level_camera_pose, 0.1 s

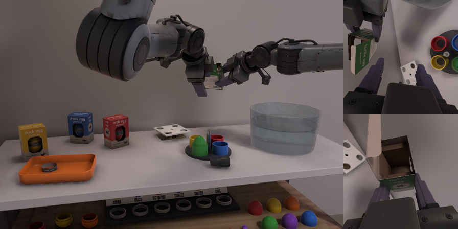R 176 150 1108, -51 42 75, 25 -76 60, 48. L 100 153 978, 28 68 68, -18 73 -66, 64. Base. Camera 371, 0 25 97, 100 0 0
R544538527449542575525424560048 L525538494528568568482573434064 B500500500

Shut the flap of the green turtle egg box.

R544537527448541575525423559044 L525536496529565570476576440064
